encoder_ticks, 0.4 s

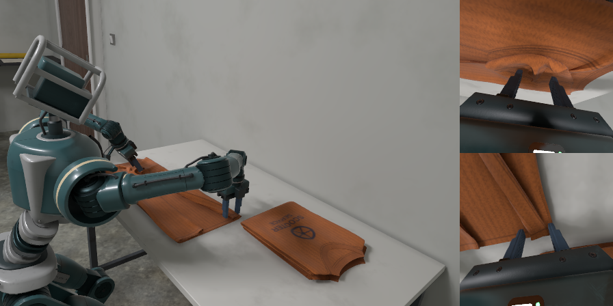R joints 109 39 -120 85 -73 75 -50, 525 -241 829, -1 -1 -100, 100 0 -1, 48. L joints 118 71 -122 140 63 -70 73, 400 252 851, 50 0 -87, 2 100 0, 56. Torso joints 260. Base. Camera -230 -1034 1491, 63 69 -37, 76 -65 8
3292,2493,688,3015,1217,2907,1476,48,3395,2853,664,3640,2767,1256,2881,56,260,0,0,2048

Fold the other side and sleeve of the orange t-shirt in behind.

3292,2493,688,3014,1218,2908,1475,48,3390,2850,663,3636,2762,1260,2883,56,260,0,0,2048
